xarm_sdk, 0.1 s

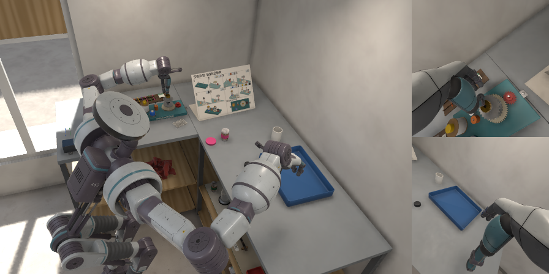R 662 -493 315, 0 0 -100, 100 0 0, 119, tips 21 -14 152, 30 130 154, 6 130 155. L 678 578 126, -6 -18 -98, -32 -93 19, 24, tips 24 -53 146, 34 -98 155, 9 -97 155. Base. Camera -203 -1094 1387, 44 61 -66, 83 -56 4
right.set_servo_cartesian([661.5, -493.3, 315.1, 180.0, 0.2, 90.0])
right.set_gripper_position(850)
right.move_thumb(21.3, -13.6, 151.9)
right.move_index(29.9, 129.6, 153.6)
right.move_middle(5.8, 130.3, 154.5)
left.set_servo_cartesian([678.2, 578.3, 126.1, 168.8, -0.1, -18.7])
left.set_gripper_position(171)
left.move_thumb(23.9, -52.9, 146.4)
left.move_index(33.9, -97.7, 154.8)
left.move_middle(8.9, -96.9, 154.7)
base.move(0.0, 0.0, 0.0)

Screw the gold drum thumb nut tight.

right.set_servo_cartesian([661.4, -495.8, 314.2, 180.0, 0.0, 90.0])
right.move_thumb(21.2, -13.5, 151.9)
left.set_servo_cartesian([674.4, 560.3, 136.3, 173.8, 0.2, -19.3])
left.set_gripper_position(262)
left.move_thumb(21.3, -31.1, 153.7)
left.move_index(33.9, -86.7, 154.8)
left.move_middle(8.9, -88.4, 154.7)
base.move(0.1, 0.1, 0.0)
